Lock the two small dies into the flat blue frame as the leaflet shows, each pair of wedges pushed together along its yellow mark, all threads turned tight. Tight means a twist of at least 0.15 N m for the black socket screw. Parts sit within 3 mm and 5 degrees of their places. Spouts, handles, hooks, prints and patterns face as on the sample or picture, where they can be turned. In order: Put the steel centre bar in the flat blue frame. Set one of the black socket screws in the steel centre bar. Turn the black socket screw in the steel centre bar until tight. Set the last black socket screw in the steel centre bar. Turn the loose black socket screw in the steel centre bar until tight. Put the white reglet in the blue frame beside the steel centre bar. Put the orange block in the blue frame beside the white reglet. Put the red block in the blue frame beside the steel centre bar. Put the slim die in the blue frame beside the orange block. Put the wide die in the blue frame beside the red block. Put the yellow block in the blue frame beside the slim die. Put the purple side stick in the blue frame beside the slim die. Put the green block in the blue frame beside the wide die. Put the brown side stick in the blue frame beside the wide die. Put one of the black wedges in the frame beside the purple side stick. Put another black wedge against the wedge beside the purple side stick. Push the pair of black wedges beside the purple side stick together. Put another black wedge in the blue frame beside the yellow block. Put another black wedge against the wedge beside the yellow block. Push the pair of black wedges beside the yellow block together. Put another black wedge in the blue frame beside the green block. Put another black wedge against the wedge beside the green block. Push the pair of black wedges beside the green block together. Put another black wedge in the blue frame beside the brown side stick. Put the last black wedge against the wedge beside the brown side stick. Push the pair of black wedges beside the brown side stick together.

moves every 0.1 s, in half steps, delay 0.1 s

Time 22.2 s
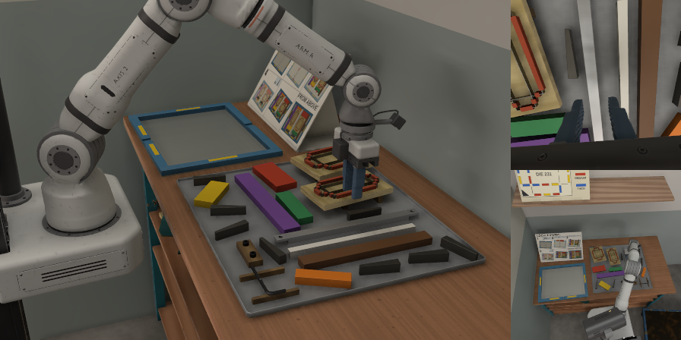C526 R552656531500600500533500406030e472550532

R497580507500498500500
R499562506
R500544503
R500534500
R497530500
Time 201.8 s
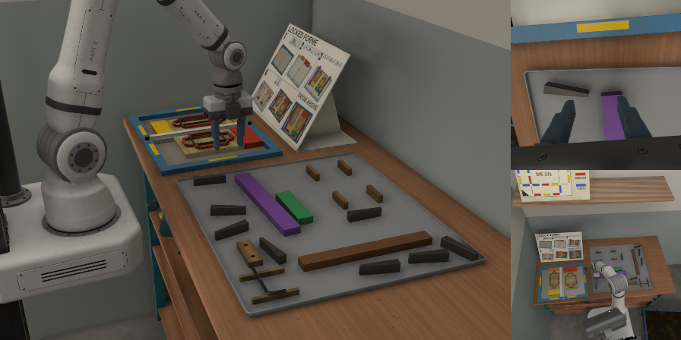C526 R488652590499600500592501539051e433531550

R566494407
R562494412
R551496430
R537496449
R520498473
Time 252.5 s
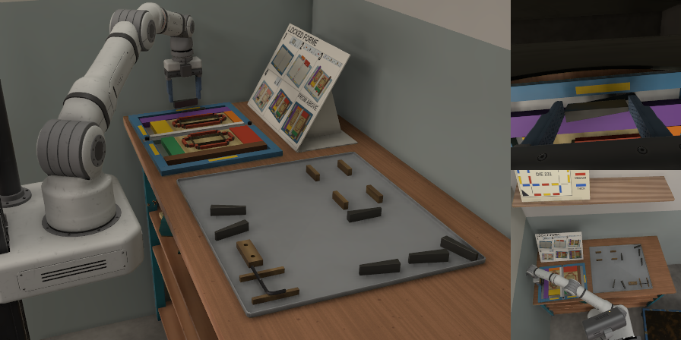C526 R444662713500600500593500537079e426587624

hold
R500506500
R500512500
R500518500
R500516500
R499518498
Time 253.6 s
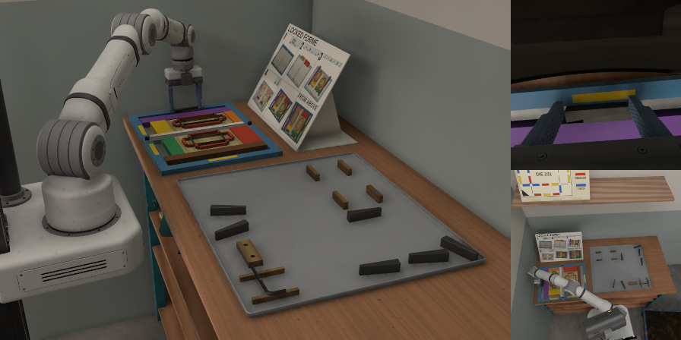C526 R444670713500600500593500537079e426589625

hold
hold
R500498500
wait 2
R500500500498500501529
hold
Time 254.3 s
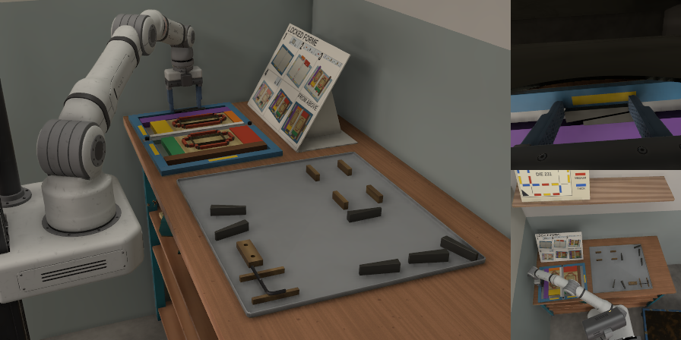C526 R444670714500600500593500537079e426590625

hold
hold
hold
hold
hold
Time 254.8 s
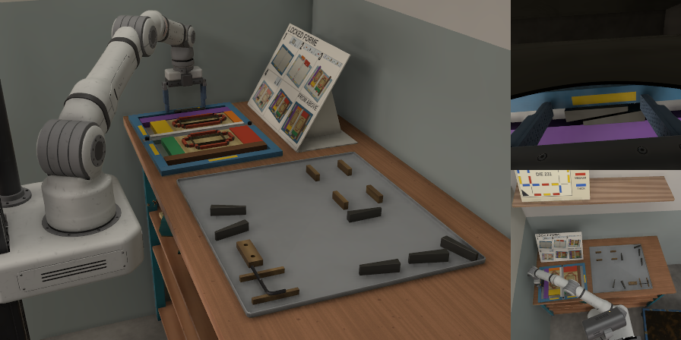C526 R444670714500600499593501537108e426591625

R500500503
R503500505
R513500508
R516498506
R513498498
R508498487
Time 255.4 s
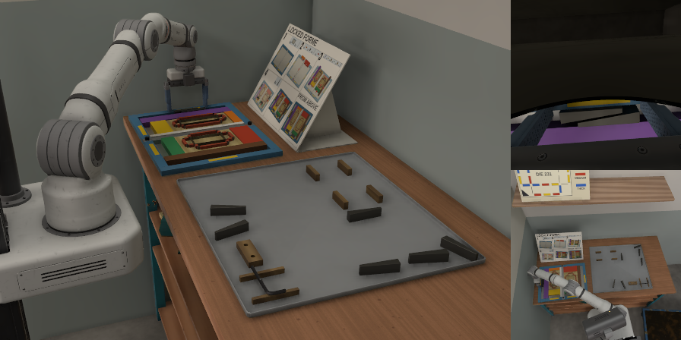C526 R446670715500600499593501537108e427593626

R509498479
R509498479
hold
hold
hold
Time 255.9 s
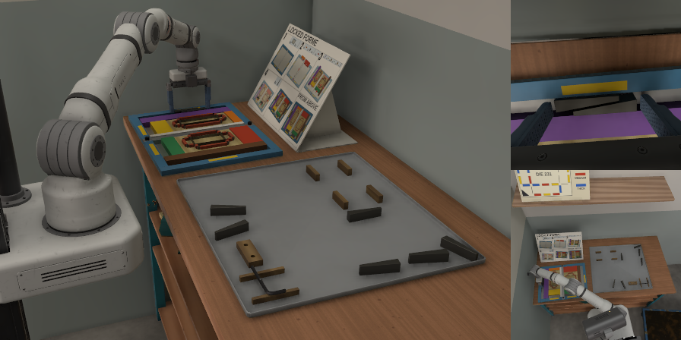C526 R448670711500600499593501537108e428588624

hold
R500500500500500500468
hold
hold
hold
hold
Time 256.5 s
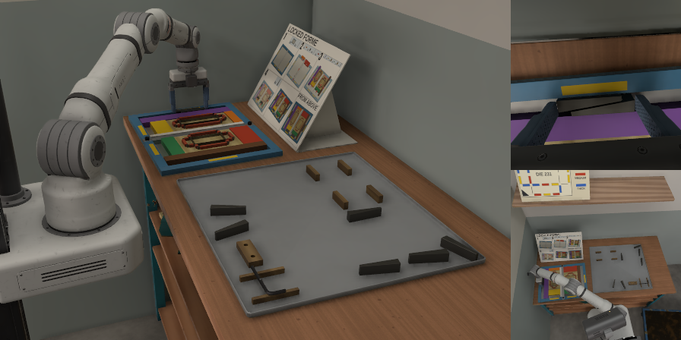C526 R448670711500600499593501537087e428589624

hold
hold
hold
R500500500502500499495
hold
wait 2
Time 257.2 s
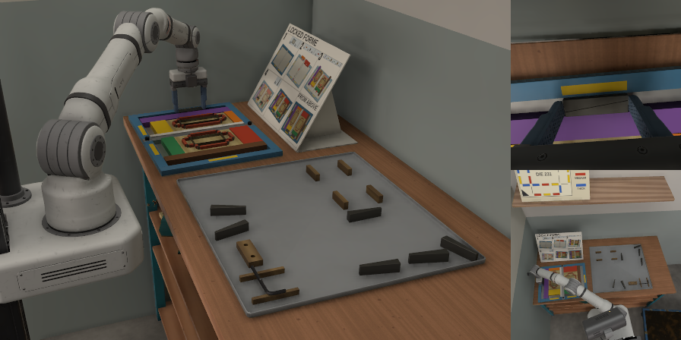C526 R448670711500600500593500537080e428588624

hold
hold
R500500500499500498510
R500500500499500498508
hold
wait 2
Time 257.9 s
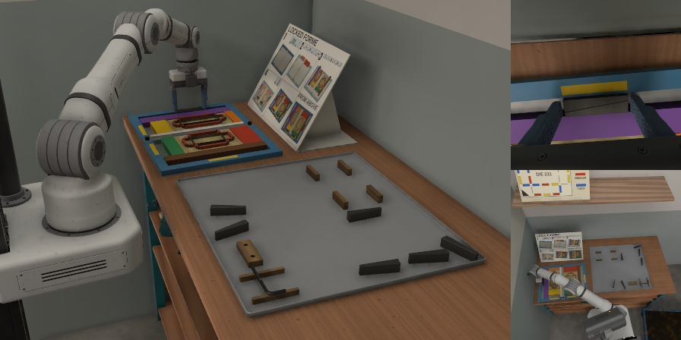C526 R448670711500600499593500537088e428589624

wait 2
R499496498
R500482500
R500458500
R506442481500504500500
R513440446501508502500
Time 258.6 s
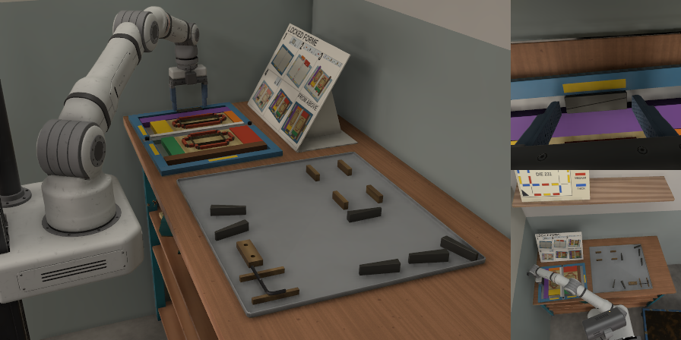C526 R448665711500600499593500536088e428585622

R521456412501510502500
R525474394500510500500
R525490387499508498500
R527496386500508500500
R527496383498508501500
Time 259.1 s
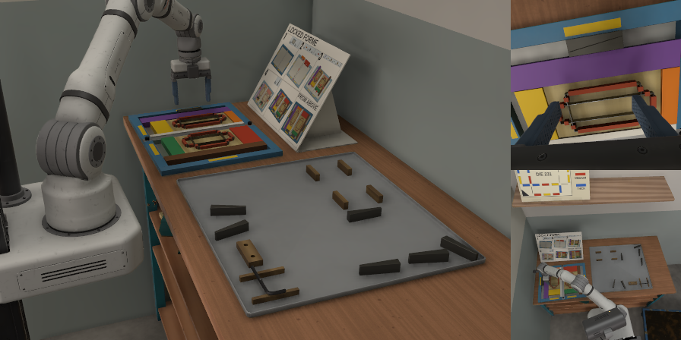C526 R453657688500600500596499529088e429559604

R528496384498508501500
R527498386497508500500
R526496384499508498500
R527496383500508500500
R528496384500508500500
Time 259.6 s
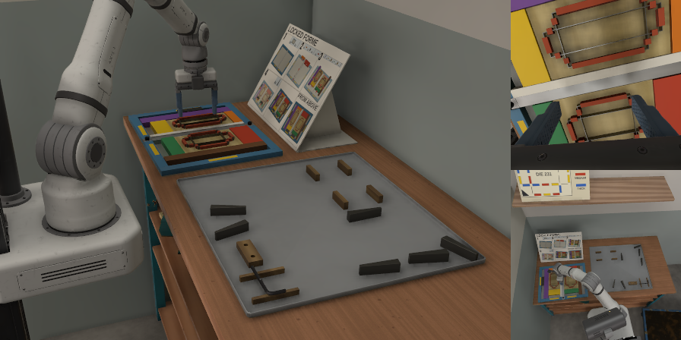C526 R459657662500600500597500523088e430547590

R528496384498508501500
R527496386497510500500
R527496386498510501500
R527496386500508500500
R528496387500508500500
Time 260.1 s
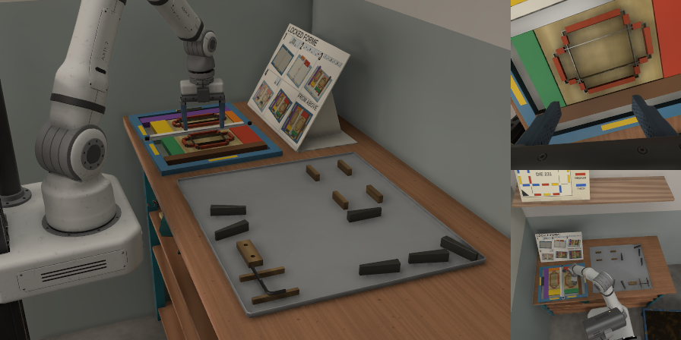C526 R467656630500600500599500514088e430536568

R527496386497508500500
R527498386497508500500
R528498384499508498500
R528496384500508500500
R527496386500508500500
